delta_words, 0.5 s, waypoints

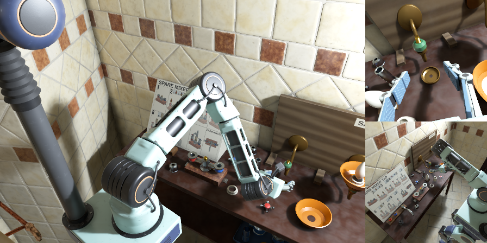R 332 908 787, 53 57 63, 77 0 -64, 82. Camera 991, -4 61 79, 100 6 0

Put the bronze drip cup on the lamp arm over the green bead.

R right 23 down 60 away 22 tipaway 0
